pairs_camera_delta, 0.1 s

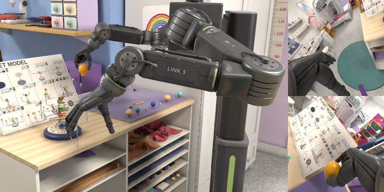R -295 -137 1627, -3 96 28, -99 -7 14, 29, tips 13 9 105, 12 64 105, 5 38 53, -8 34 47, -18 35 43. L -130 84 831, -2 96 27, 100 1 4, 81, tips 13 10 103, 18 -89 104, 3 -90 105, -11 -90 102, -24 -88 86. Base. Camera 525, 2 -96 -27

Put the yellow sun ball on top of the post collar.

R: position x=-11 y=+6 z=-71 rotation rx=-0.1 ry=-10.0 rz=-3.3 grip=-15 thumb thumb_x=+1 thumb_y=+17 thumb_z=-2 index index_x=+2 index_y=-15 index_z=-3 middle middle_x=+0 middle_y=+0 middle_z=+0 ring ring_x=+0 ring_y=+0 ring_z=+0 little little_x=+0 little_y=+0 little_z=+0 | L: position x=+0 y=+0 z=+0 rotation rx=+0.0 ry=+0.0 rz=+0.1 | base forward=+0 left=+0 turn_left=+0.0
